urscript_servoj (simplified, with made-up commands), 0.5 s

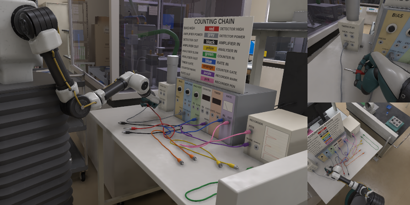R joints 16 4 96 16 -64 30, 564 -191 864, 18 50 -85, 94 -33 0, 2, tips 16 34 107, 20 56 109, 6 45 63, -10 43 55, -22 42 51. Torso joints 380. Base. Camera -408 -1117 1266, 71 65 -27, 68 -73 3
servoj([0.2713, 0.0676, 1.6695, 0.2869, -1.1221, 0.5264])
rq_move(250)
set_thumb([0.016, 0.034, 0.107])
set_index([0.020, 0.056, 0.109])
set_middle([0.006, 0.045, 0.063])
set_ring([-0.010, 0.043, 0.055])
set_little([-0.022, 0.042, 0.051])
set_torso([0.380])
set_base([0.000, 0.000, 0.0000])

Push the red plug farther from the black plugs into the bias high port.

rq_move(255)
set_thumb([0.017, 0.042, 0.103])
set_index([0.020, 0.048, 0.104])
set_little([-0.021, 0.042, 0.051])
set_base([0.000, 0.000, -0.0005])
